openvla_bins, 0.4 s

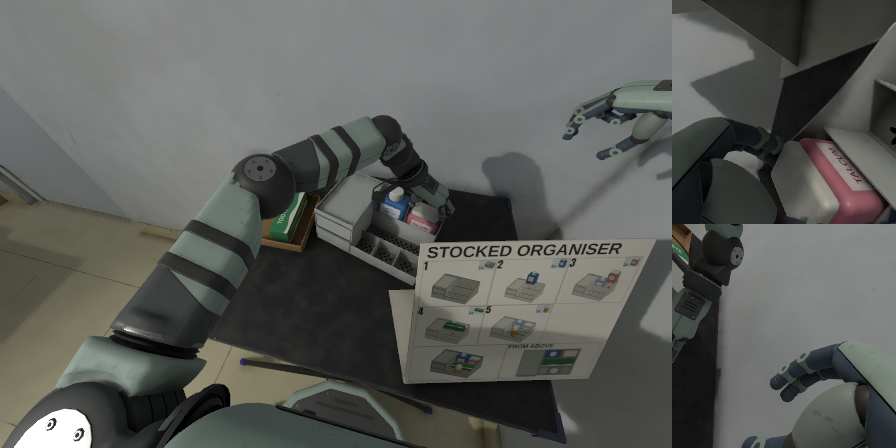R 395 -128 398, -2 40 92, -61 -73 31, 40, tips 12 13 105, 20 66 106, 6 65 105, -8 34 55. L 225 -33 630, 18 37 91, -86 -39 32, 61, tips 12 -5 105, 20 -79 107, 6 -78 105, -8 -36 47. Base. Head 13 51. Camera 1323, 0 -62 -78

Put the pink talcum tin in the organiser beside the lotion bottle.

128 128 128 128 128 128 128 128 128 128 128 128 128 128 128 128 128 128 128 128 128 128 128 128 128 198 128 147 130 128 121 128 129 115 130 128 128 128 128 128 128 128 128
